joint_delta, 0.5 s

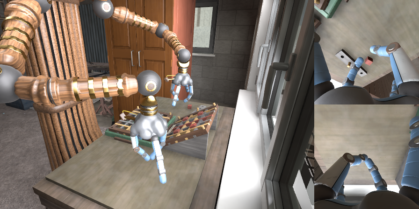R joints 67 54 -95 99 53 -91 -7, 628 -363 88, 0 0 -100, 77 64 0, 0, tips 0 -9 178, 131 0 169, 0 7 178, -131 0 169. L joints 53 74 -113 104 68 -73 52, 611 246 97, -1 0 -100, -100 10 1, 34, tips 0 27 179, 146 0 157, 0 -26 179, -146 0 157. Torso joints 458. Base. Camera 845 -893 531, -31 87 -38, 94 33 -1

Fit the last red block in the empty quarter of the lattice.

Rt500503499i500500500m500497498r500500500 L505488511395518527397499t500501500i500500500m500500500r500500501
